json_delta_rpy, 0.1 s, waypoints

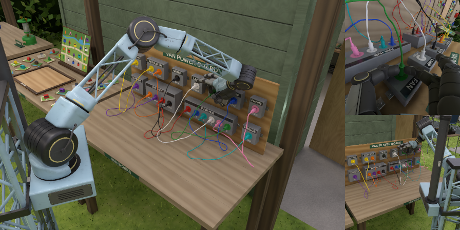R 808 276 265, -14 75 -65, -34 58 74, 8, tips 0 -19 158, 30 93 177, 0 12 161, -30 93 177. Base. Camera 178 -888 985, 29 79 -54, 94 -34 1

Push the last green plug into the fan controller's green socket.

{"arm": {"position": {"x": -1.0, "y": 0.2, "z": -0.1}, "grip": 0.08, "thumb": {"thumb_x": 0.0, "thumb_y": -2.8, "thumb_z": -0.6}, "index": {"index_x": 0.0, "index_y": 0.0, "index_z": -0.6}, "middle": {"middle_x": 0.0, "middle_y": 2.5, "middle_z": -0.6}, "ring": {"ring_x": 0.0, "ring_y": -0.5, "ring_z": 0.2}}, "base": {"forward": 0.3, "left": 0.1, "turn_left": 0.0}}
